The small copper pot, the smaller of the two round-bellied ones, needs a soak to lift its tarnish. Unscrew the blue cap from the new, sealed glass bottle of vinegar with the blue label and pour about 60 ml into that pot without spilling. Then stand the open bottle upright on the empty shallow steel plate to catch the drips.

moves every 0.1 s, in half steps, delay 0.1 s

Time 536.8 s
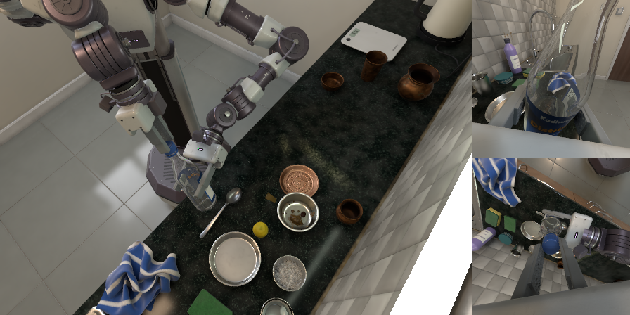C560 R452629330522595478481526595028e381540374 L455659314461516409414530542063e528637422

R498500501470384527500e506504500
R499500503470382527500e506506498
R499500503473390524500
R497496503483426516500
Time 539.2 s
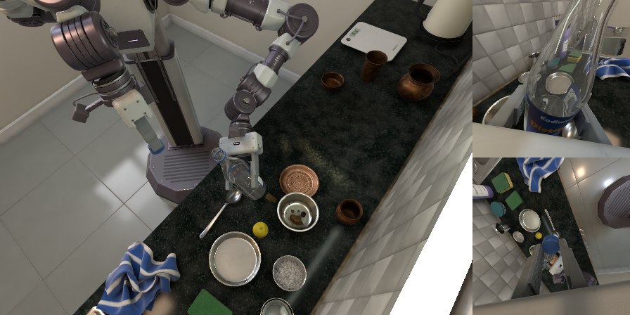C560 R448621325517596478446528579028e380540374 L496663317505530405408538507063e535624432

R491502489508542493500 L608508517508466488500
R492502490508540493500 L608506517508466488500
R491502489508540493500 L606506518511466489500
R491506489509540494500 L609506519511466489500
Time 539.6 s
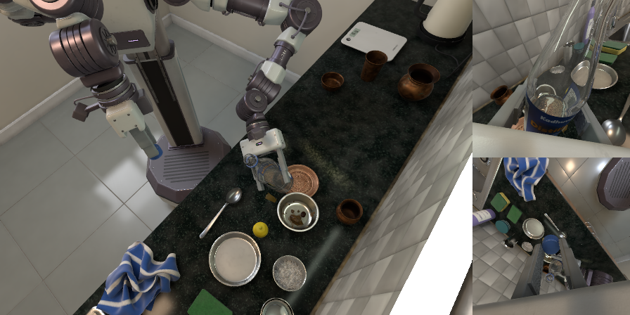C560 R447622323516596479471525592028e381543372 L518666319528535410411544489063e537621434

R494514490509540494500 L608506521511466489500
R491526489507540495500 L608508521510466487500
R491536489507540495500 L605506520509466490500
R490542487508540493500 L605506520509466490500
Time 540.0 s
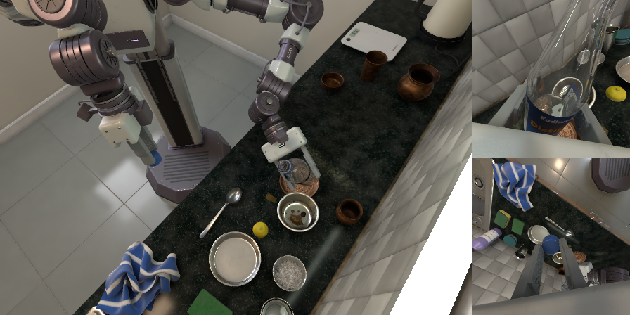C560 R446626320513597480498520598028e383548369 L540668323550538422419552473063e537619434

R490544487508540493500 L605506520511468489500
R490546485508542493500 L604506523511468489500
R490546487507542495500 L602506524511466489500
R491546489509540494500 L602504524511466489500
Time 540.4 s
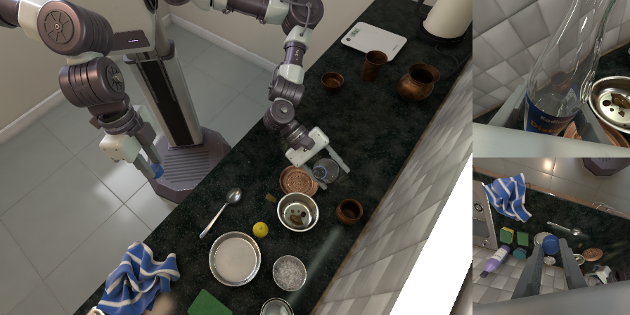C560 R445635316513598482526514596028e384555364 L561671326568539437430559460063e536620432

R493544488509540494500 L602506524511466489500
R492548486508540493500 L595508527516470487500
R491554489506538493500 L578512529522476485500
R493576492505528496500 L553514530527484482500
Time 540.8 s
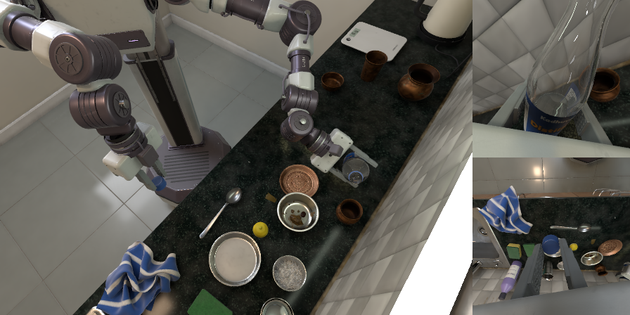C560 R444644313512598484551507586028e385564360 L581673330582537457444568452063e534624426

R493598499503516497500 L527516530532492483500
R496614501 L511516528536498481500
R494618502 L507516527538500482500
R497616503 L504514522535500484500
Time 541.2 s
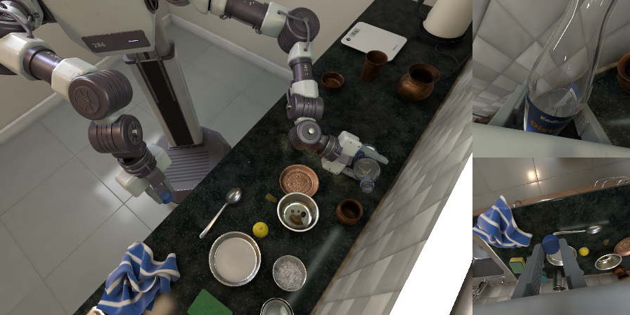C560 R444664312512598485560505580028e385577356 L587677335588535469456583466063e533625423

R497618503 L506510519531500485500
R497612503 L502508516525500488500
R497606503e521594504 L502504514522500489500
R497584503 L499506509520500492500
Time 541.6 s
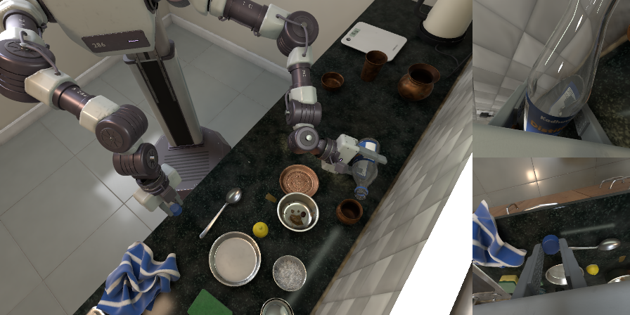C560 R444686312512598485560505580028e388593355 L588680338592532476464592483063e532625420

R495560504 L499504507517500493500
R494530502 L499502507515500494500
L499498509510500494500
L498496505507500495500
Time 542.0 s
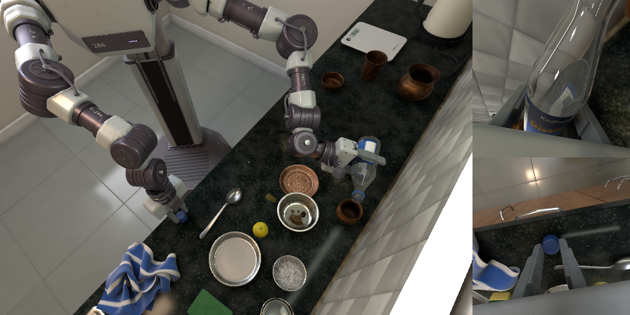C560 R444697312512598485560505580028e389600356 L589682339593530479468595494063e532626418

hold
hold
hold
R496500506500502500519 L497494503507500497500
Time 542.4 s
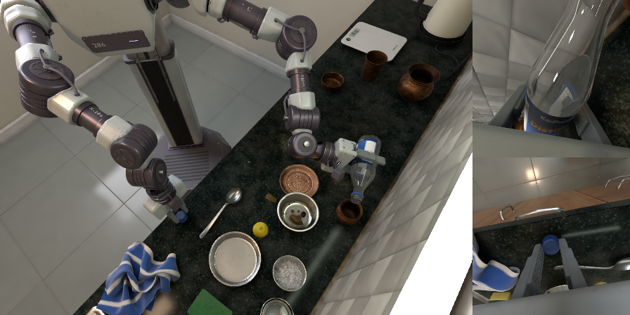C560 R444697312512598485560505580028e389600356 L589682339593529479469595495063e531626418

L498492505515500494500
L498488505520500492500
R496496501 L497484503522500489500
R497484503 L497482503518500491500
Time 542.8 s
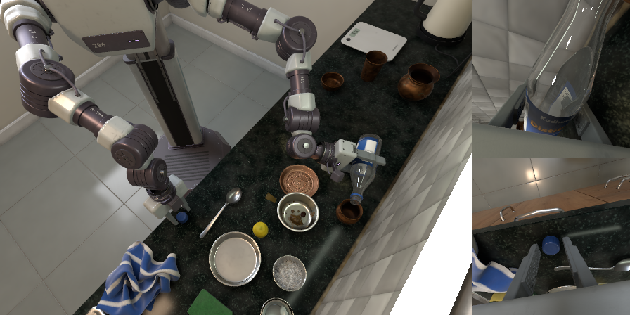C560 R444698312512598485560505580048e389600356 L589681340595527482473596505063e531626416

R495468504 L497480503512498493500e495494483
R495450504 L497482503507498497500e497492486
R494434502 L497486503506500498500e497496488
R494428507 L497490503e498498490
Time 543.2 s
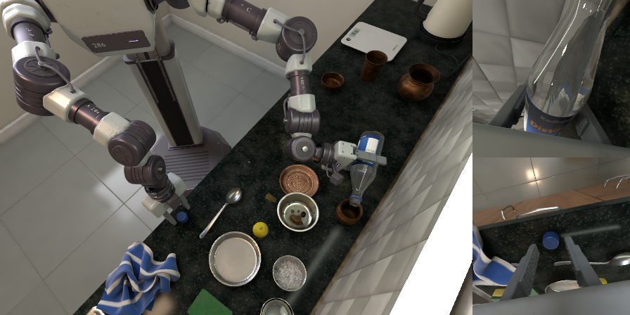C560 R444691312512598485560505580048e387594355 L589679340596525485477597513063e531624414

R493424509 Le498498490
R486426514
R482428520
R478432526 L496492501502500499500
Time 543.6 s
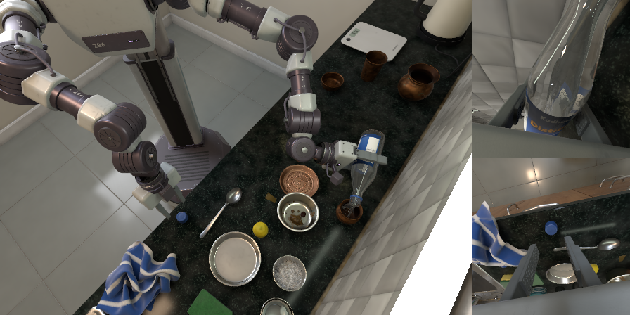C560 R443677313512598484560505580048e382584353 L589679340596525485477596514063e531623414

R478438526
R480450521
R485466517 L497494503
R491480510 L497494503502500499500
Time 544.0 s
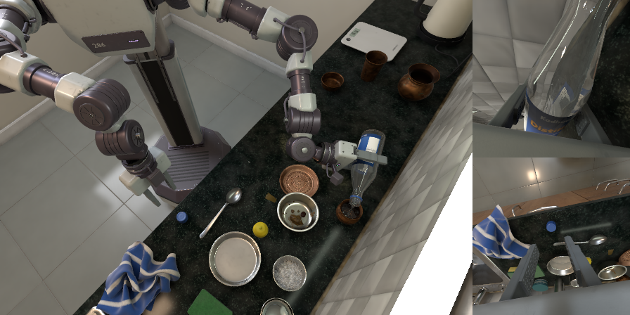C560 R440666317512598484560505580048e377576353 L589678340596524485478596514063e531623414

L497492503
hold
hold
L496494501501500497500
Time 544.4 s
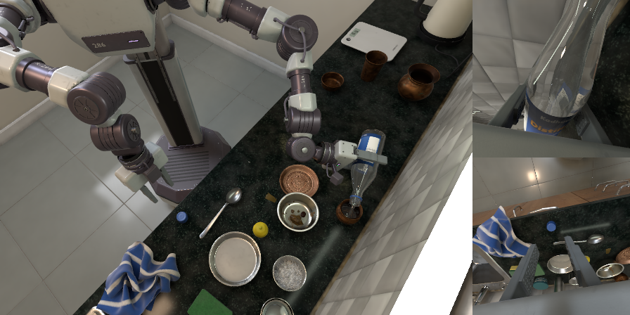C560 R439665318512598485560505580048e377575353 L589678340596524485478596515063e531623414

hold
L496492501
hold
hold
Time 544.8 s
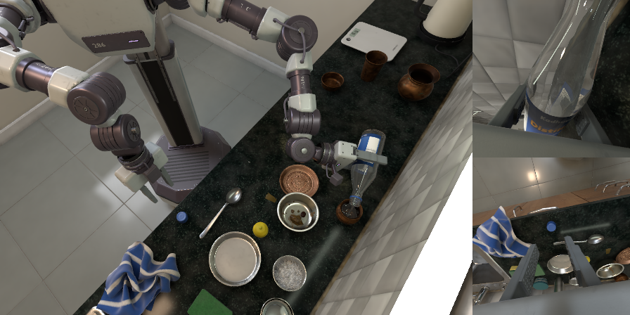C560 R439665318512598485560505580048e377575353 L589678340596523485479596516063e531623413

L497494503502500499500
hold
L497492503
R497498503
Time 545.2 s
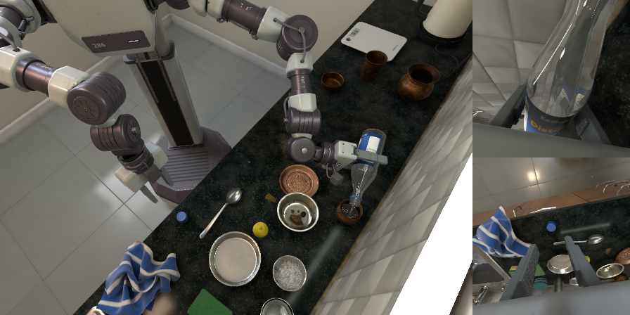C560 R439665318512598485560505580048e377575353 L589678340596523485479596516063e531623413

L497492503502500499500
hold
L496496501498500501500
L496504501493500503500
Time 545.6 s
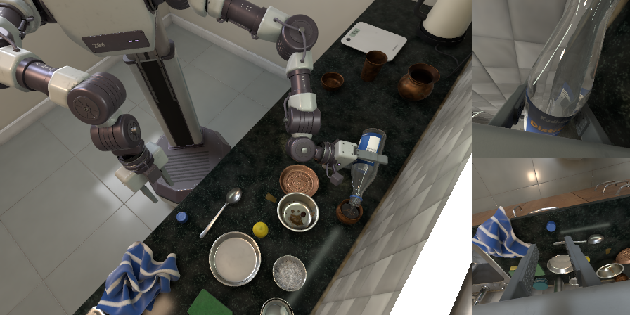C560 R439665318512598485560505580048e377575353 L589677340596523485479596517063e531623413

L497514503485500506500
L497518503480500508500
L496514501474500510500
L496508500473500513500
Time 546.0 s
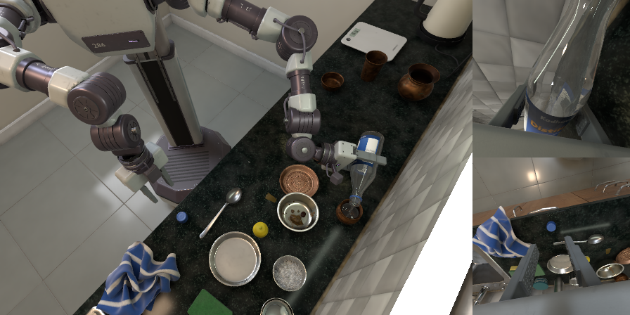C560 R439665318512598485560505580048e377575353 L589680340595526484476597509063e531624414

L495502498473500513500
L496496500482500509500
L496494501
hold
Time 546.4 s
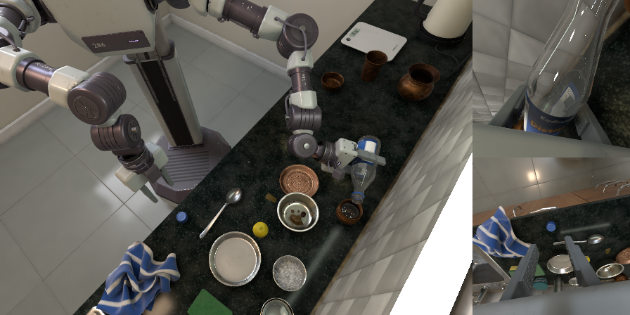C560 R439665318512598485560505580048e377575353 L589682339593530479467594492063e532624417

hold
L494486496487500505500
L489474489472500511500
L488466486462500518500
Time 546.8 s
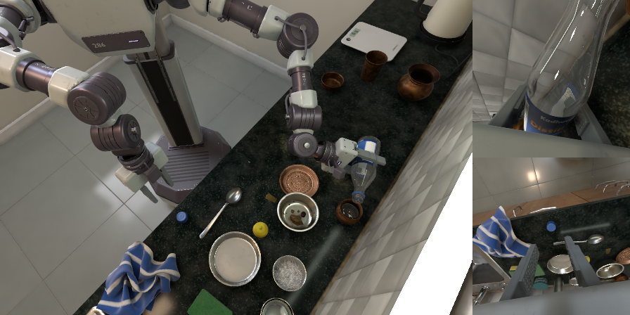C560 R439665318512598485560505580048e377575353 L589681338592532477465593487063e533623419

L482460481462502518500
L463448472467506520500
L440434459471512520500
L418432447476516520500
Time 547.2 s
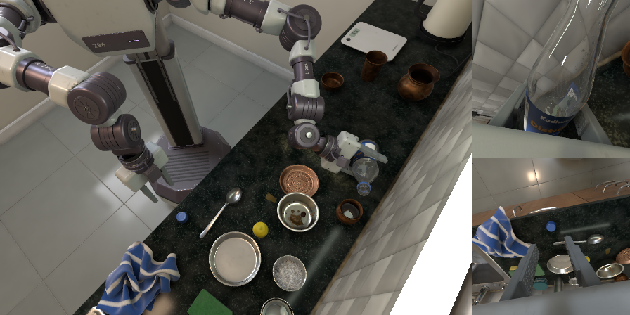C560 R439665318512598485560505580048e377575353 L584674334587537467453582467063e535620424

L404444439479520522500
L393462433479522523500
L390474430480524525500
L387482429480526525500
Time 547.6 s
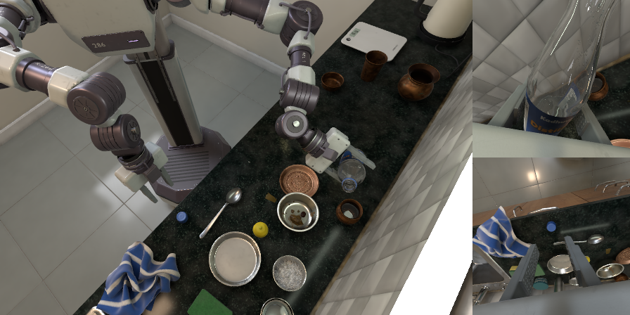C560 R439665318512598485560505580048e377575353 L569665323577542453439570463063e535621424

L385482430479526523500
L384484430479524523500
L382482431477524524500e480532471
L382480431478524526500
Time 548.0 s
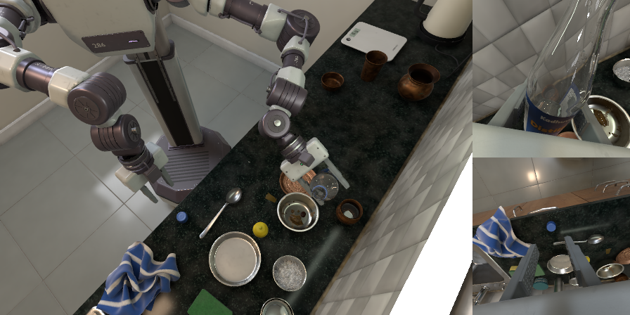C560 R439665318512598485560505580048e377575353 L545662308558546433421551466063e531626418

L385482434479526523500
L385480434477526524500
L385480434477524524500
L383480435478524526500
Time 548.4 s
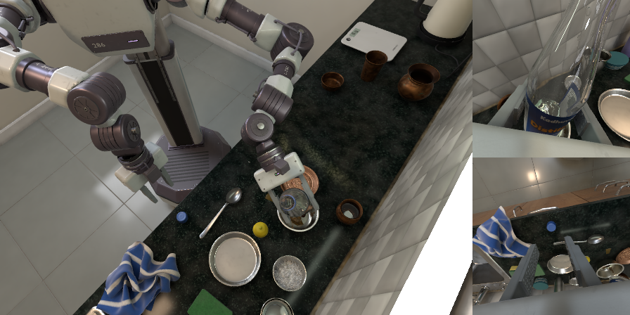C560 R439665318512598485560505580048e377575353 L523660294538543418409532474063e527632412

L383480435479524523500
L384490437479526523500
L387502440479524523500
L399516448480522521500
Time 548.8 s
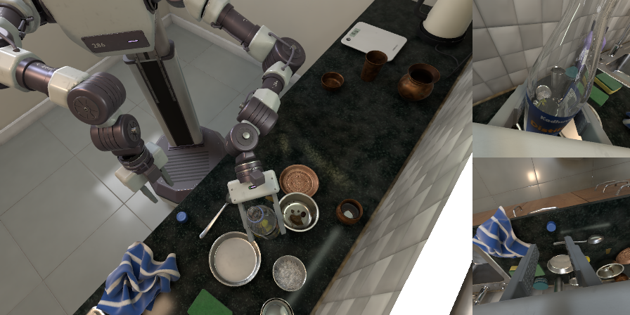C560 R439665318512598485560505580048e377575353 L501657281518536408402513486063e520638404

L413524455483518517500
L433524469488514513500
L451516479491510510500
L473508492
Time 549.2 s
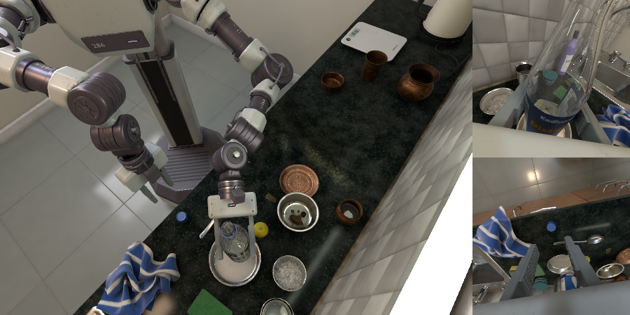C560 R439665318512598485560505580048e377575353 L485662273503528404400501497063e513644400

hold
hold
L499494503498500501500
hold
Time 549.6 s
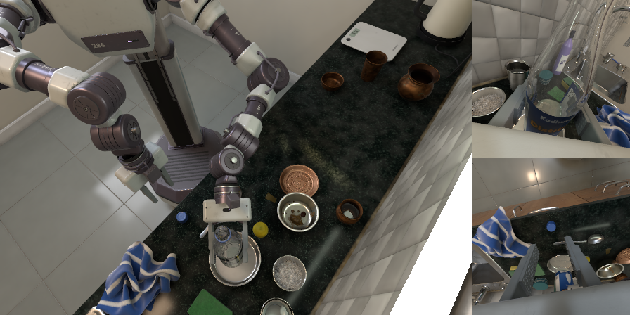C560 R439665318512598485560505580048e377575353 L483663272502527404400499498063e512645400

hold
L497496503
hold
hold
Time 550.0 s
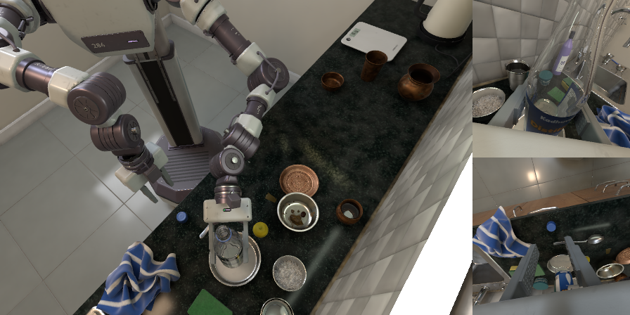C560 R439665318512598485560505580048e377575353 L483663272501526403400499498063e512645400

hold
hold
hold
hold
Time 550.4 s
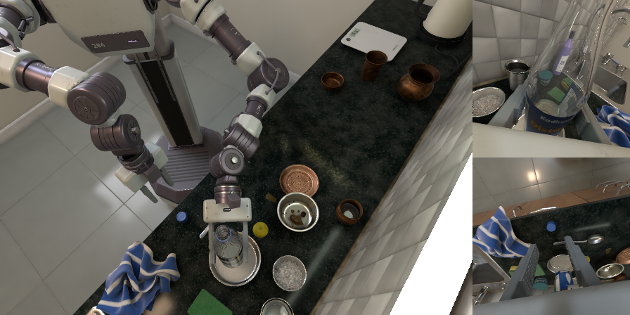C560 R439665318512598485560505580048e377575353 L483663272501526403400499498063e512645400

hold
L497520503
L497542503
L497556503
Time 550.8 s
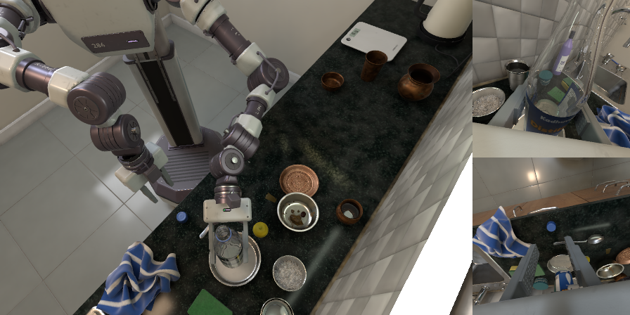C560 R439665318512598485560505580048e377575353 L484664272502526403400499498063e511646400

L499544503
L497532503
L497522503
L500510504
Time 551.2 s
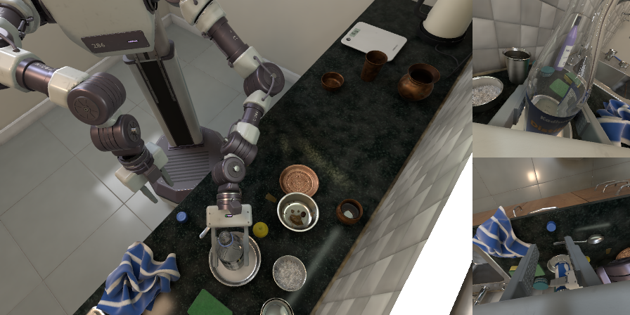C560 R439665318512598485560505580048e377575353 L483675272501526403400499498063e508650400

hold
hold
hold
hold
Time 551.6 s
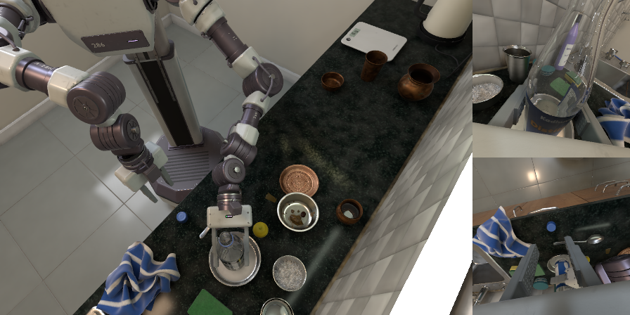C560 R439665318512598485560505580048e377575353 L483676272502526403400499498063e508650400

L496502501500500500540
L497502503500500500540
L499500503500500500539
hold
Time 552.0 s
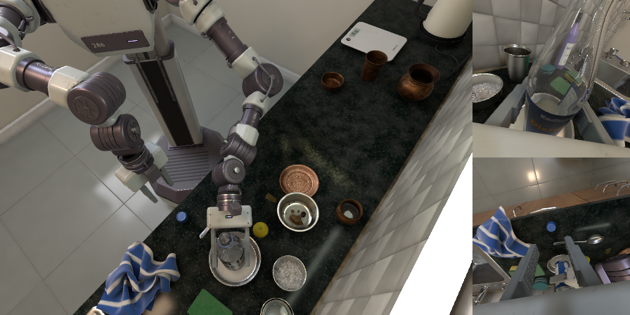C560 R439665318512598485560505580048e377575353 L483676272502526403400499498076e508650400

hold
hold
hold
L496498501
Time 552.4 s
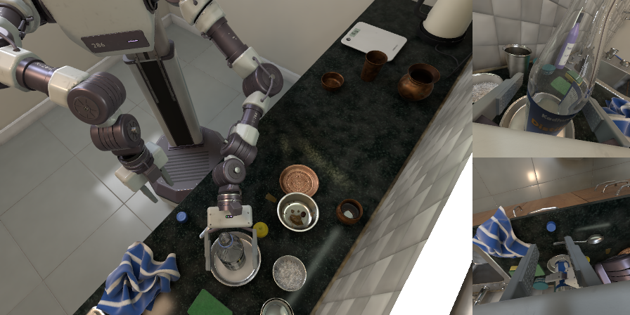C560 R439665318512598485560505580048e377575353 L484676272502526403400499498104e508650400

L496494512
L497486529
L498476553
L498468574
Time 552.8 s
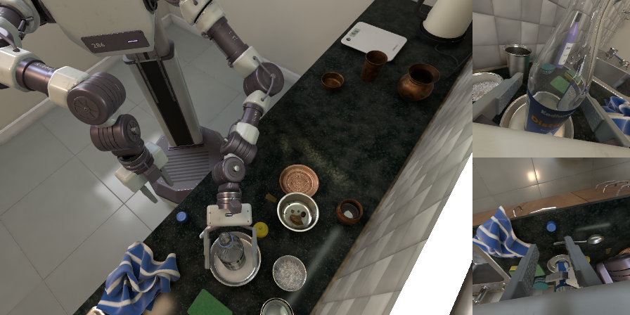C560 R439665318512598485560505580048e377575353 L483675275502526403400499498104e511650404

L496462588
L496460592
L495460590
L495462590
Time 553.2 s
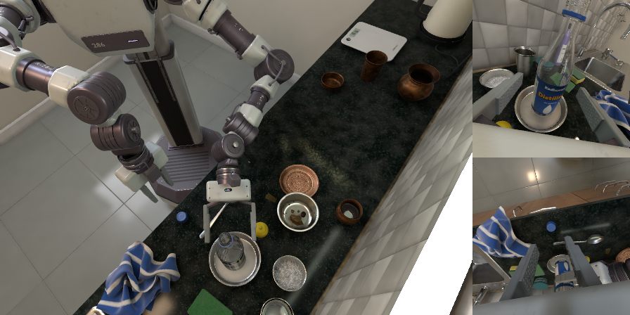C560 R439665318512598485560505580048e377575353 L483668291502526403400499498104e520646416

L495466579
L496472564
L496482543
L497490520
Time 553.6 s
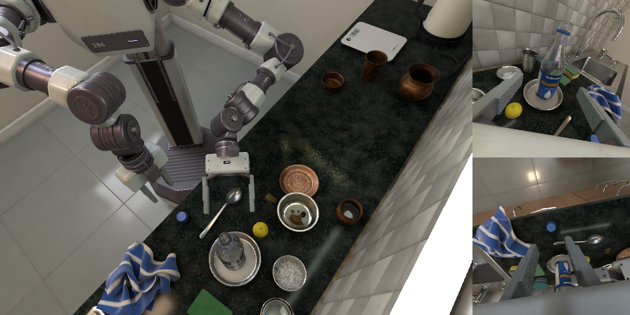C560 R439665318512598485560505580048e377575353 L483662306502526403400499498104e526641424

hold
hold
hold
hold
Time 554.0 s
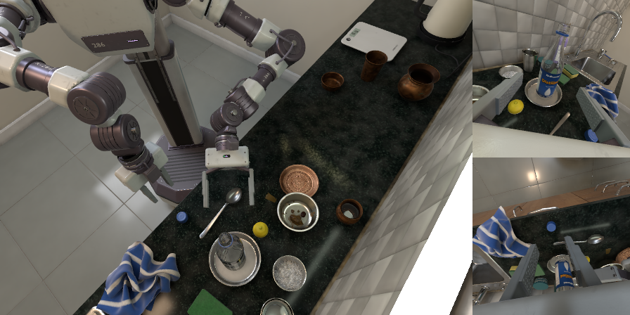C560 R439665318512598485560505580048e377575353 L483662307502526403400499498104e526641425

hold
hold
hold
hold
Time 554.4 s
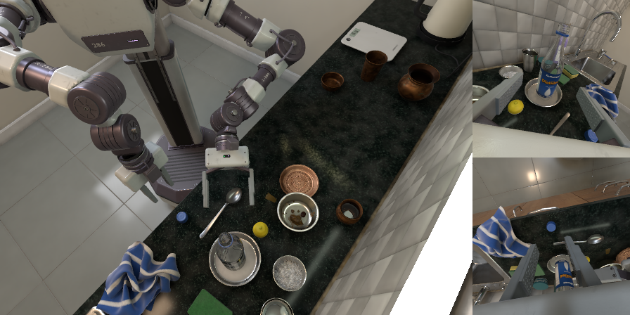C560 R439665318512598485560505580048e377575353 L483662307502526403400499498104e526641425

hold
hold
hold
hold
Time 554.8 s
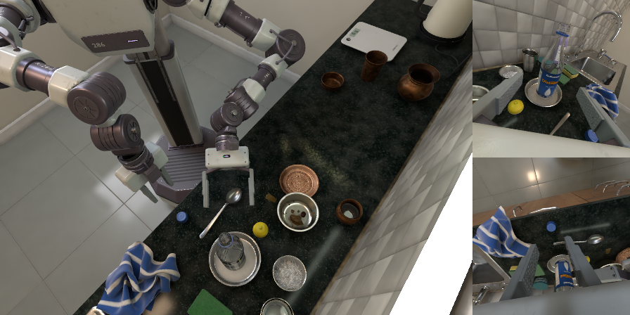C560 R439665318512598485560505580048e377575353 L483662307502526403400499498104e526641425

hold
hold
hold
hold
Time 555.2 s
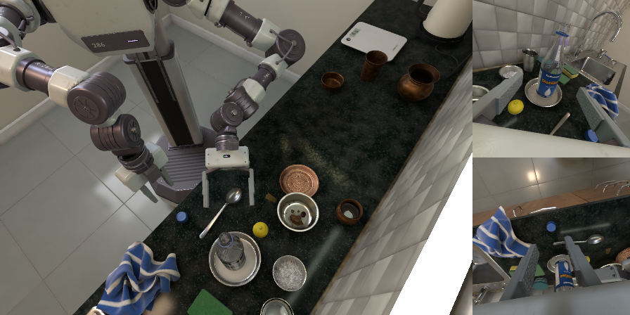C560 R439665318512598485560505580048e377575353 L483662307502526403400499498104e526641425

done
